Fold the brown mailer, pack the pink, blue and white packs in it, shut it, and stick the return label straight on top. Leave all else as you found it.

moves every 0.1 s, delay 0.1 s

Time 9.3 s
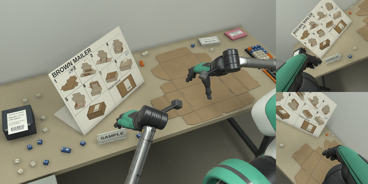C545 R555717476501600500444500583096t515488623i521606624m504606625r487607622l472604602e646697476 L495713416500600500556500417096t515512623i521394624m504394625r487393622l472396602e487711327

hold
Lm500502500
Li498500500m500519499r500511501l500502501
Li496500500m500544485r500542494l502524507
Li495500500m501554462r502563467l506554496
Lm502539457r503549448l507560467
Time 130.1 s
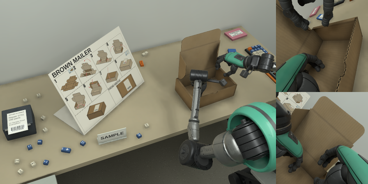C545 R593743529476594525434465567031t515525624i524569625m506572626r491540566l479540559e701733488 L570768520500600501470501405060t515491624i524415625m506416625r490460566l478461560e547746419

R508498487492490493500
R506498492494493495500m500498499
hold
Li500501500
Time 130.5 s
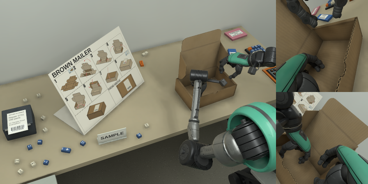C545 R596742524481597516425475562030t515525624i524569625m506570625r491540566l479540559e703730490 L570768520500600501470501405060t515491624i524415625m506416625r490460566l478461560e547746419

Rm500499500 Lm501491502
Lt502500501
Li500502500
hold
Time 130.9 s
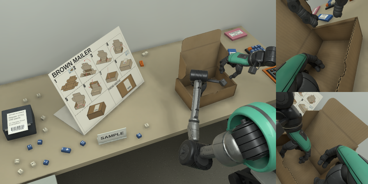C545 R596742524481597516425475562030t515525624i524569625m506569625r491540566l479540559e703730490 L570768520500600501470501405060t515491625i524415625m506416625r490460566l478461560e547746419

R499501501498500499500t500493500i500506500m500506500 L500511499t502506500i500496500m500485501
R499501498496500496500t500488500i500512500m500512500 L500502498t502507500i499495500m500484501
R500499496496499494500t500484500i500516500m500516500 L500492499t502508500i500495500m500483501
R501499494495499494500t500486500i500514500m500514500 L500482501t499502500m501487501
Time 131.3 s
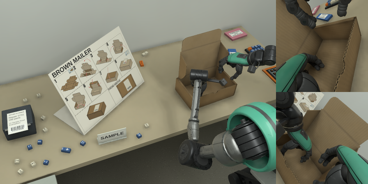C545 R596742523485598512424481562053t515513624i524581625m506581625r491540566l479540559e701730492 L570767519500600499470499405075t517497625i523411625m506402626r490460566l478461560e547746419

R503497493494500494500 L500469499499498500500t498499500m500502500
R505497493493500492500 L499458495498495500500m500510499
R508495495493499491500 L496454489497492501500i500501500m500510499
R512496497493497491500 L493459482496491501500m500506499
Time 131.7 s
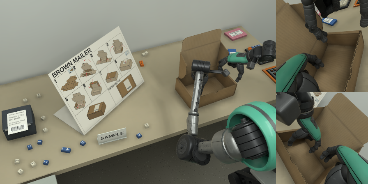C545 R599741520496600503423495563070t515505624i524589625m506589625r491540566l479540559e697727495 L569752517499600497476497403072t515496625i524410625m507408626r490460566l478461560e545742424

R517496499493495491500 L489469473495491501500
R522495501494493492500 L485478464495491501500
R525494503496491494500 L479484460496495500500
R525493505498489496500 L472485463497503500500
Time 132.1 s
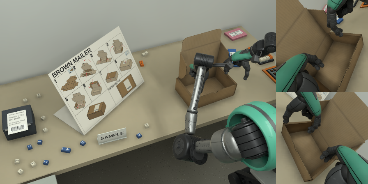C545 R608739520507600495417508555070t515504624i524589625m506589625r491540566l479540559e700724496 L563741504499600492488492401070t515496625i524411625m507410625r490460566l478461560e541742420

R525492507499488498500 L465484468498510500500e473492479
R525492509499487499500 L461483472499514500500e460481474
R520494507499490500500 L468486479499513500500e463478477
R510497504500495500500 L483492489e480486487
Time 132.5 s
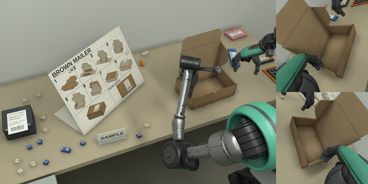C545 R617735523510599495409511541070t515504624i524589625m506589625r491540566l479540559e708720495 L549735492497600491472490404070t515496625i524411625m507410625r490460566l478461560e528736410

hold
hold
hold
hold
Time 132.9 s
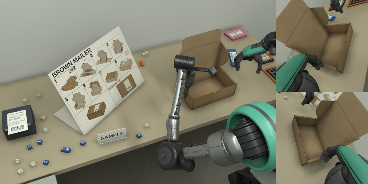C545 R618735524510599496409511539070t515504624i524589625m506589625r491540566l479540559e709719495 L548735491497599490470490405070t515496625i524411625m507410625r490460566l478461560e526735409

R500500499 L499500499
R501499498 L500500498
R501499498 L500500498
hold
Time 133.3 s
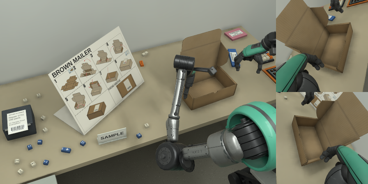C545 R618735523510599496409511540070t515504624i524589625m506589625r491540566l479540559e709719495 L548735491497599490470490405070t515496625i524411625m507410625r490460566l478461560e526735409

hold
R517500513500508500500
R535500527501516501500t500494500i500506500m500506500
R545500535501519501500t500488500i500512500m500512500 L501499500
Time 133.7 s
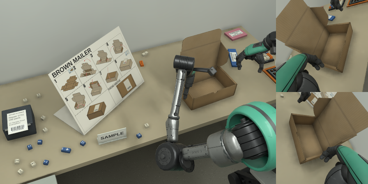C545 R622735527509599495412510546070t515504624i524590625m506590625r491540566l479540559e711719494 L548735491498599490470490405070t515496625i524411625m507410625r490460566l478461560e526735409

R545500535501519501500t500489500i500508501m500511500
R544500535502520501500i500506500
R543500534502520501500i500502500e526480486
R544500534502520500500
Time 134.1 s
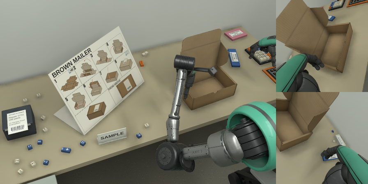C545 R643735543505600495431507572095t515492624i524602626m506602625r491540566l479540559e726710486 L548735491498599490470490405070t515496625i524411625m507410625r490460566l478461560e526735409

R544500534501520500500
R544500534501520501500
R543500534502519501500
R543499534502519500500
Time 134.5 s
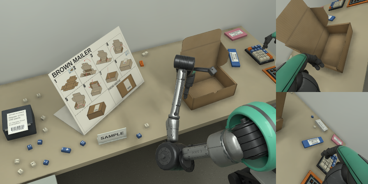C545 R661735558503600496453505588095t515492624i524602626m506602625r491540566l479540559e732704483 L548734491497599490470490405070t515496625i524411625m507410625r490460566l478461560e526735409

R543499534502520500500
R543500534502520501500
R544500534502520501500
R544500534502519500500
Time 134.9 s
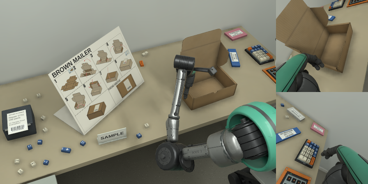C545 R679735572500600498480502598095t515492624i524602626m506602625r491540566l479540559e733703482 L548735491497599490470490405070t515496625i524411625m507410625r490460566l478461560e526735409

R540500532502518500500
R525500520501512500500
R509500507
hold
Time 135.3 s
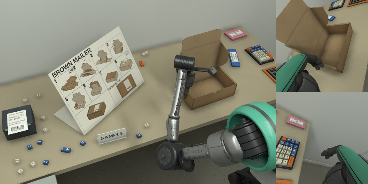C545 R690735581500600499498501600095t515492624i524602626m506602625r491540566l479540559e731704484 L548735491497599490470489405070t515496625i524411625m507410625r490460566l478461560e526735409

hold
hold
hold
B500498502
B500491508
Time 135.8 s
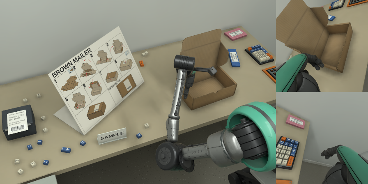C545 R690735581500600499497501600095t515492624i524602626m506602625r491540566l479540559e731704485 L548735491497599490470489405070t515496625i524411625m507410625r490460566l478461560e526735409

B501481518
B501471527
B502462536
B502455543
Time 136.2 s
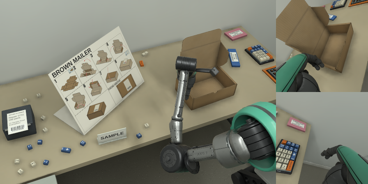C545 R687735588501600499491501600095t515492624i524602626m506602625r491540566l479540559e735704497 L551735490498599490476490403070t515496625i524411625m507410625r490460566l478461560e536735407

B503449549
R500500501 B504445553
B505442556
B504441556
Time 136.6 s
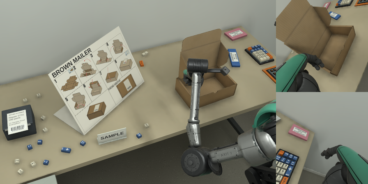C545 R678735605500600499477501597095t515492624i524602626m506602625r491540566l479540559e738704523 L558734488500599490490490401070t515496625i524411625m507410625r490460566l478461560e555735404

B504442555
B503445552
B503450548
B502457541
